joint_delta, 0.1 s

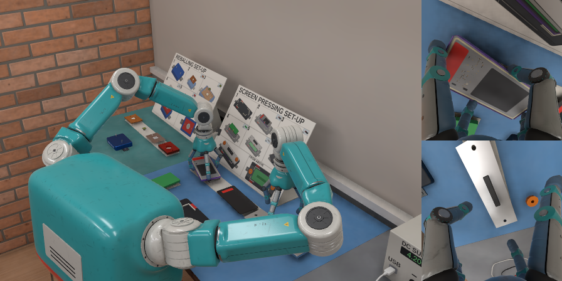R joints 86 76 -52 112 -73 105 -44, 421 -295 134, -1 0 -100, 22 -97 0, 80, tips 0 -46 123, 92 0 112, 0 47 123, -92 0 112. L joints 126 38 -127 81 -43 60 6, 540 149 30, -1 0 -100, 81 -59 0, 69, tips 0 40 123, 85 0 117, 0 -42 123, -85 0 117. Torso joints 293. Base. Camera -498 -955 938, 62 63 -47, 71 -71 -3

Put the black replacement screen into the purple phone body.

R546442449485493474440501t500500500i504500496m500500500r496500496 L545514507522516528522485t500471489i497500502m500543482r501500501 T498 B500500500
